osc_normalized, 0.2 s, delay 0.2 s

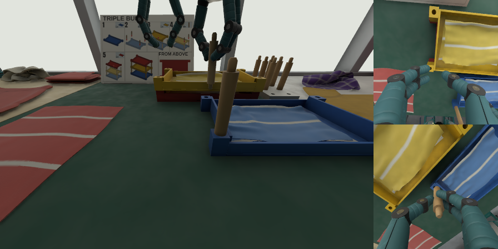R 499 -54 133, -3 -1 -100, -70 -71 3, 5, tips 0 -11 145, 12 9 145, -12 14 146. L 583 64 159, 0 0 -100, 0 -100 0, 22, tips 0 20 145, 12 -19 146, -12 -19 146. Base. Head 0 32. Camera 187 0 145, 85 0 -53, 0 -100 0

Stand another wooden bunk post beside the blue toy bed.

[0.000, 0.000, 0.000, 0.000, 0.000, 0.000, 1.00, 0.000, 0.000, 0.000, 0.000, 0.000, 0.000, 0.000, 0.000, 0.000, 0.000, 0.000, 0.000, 0.000, 0.000, 0.000, 0.65, 0.000, 0.000, 0.000, 0.000, 0.000, 0.000, 0.000, 0.000, 0.000, 0.000, 0.000, 0.000, 0.000, 0.000]
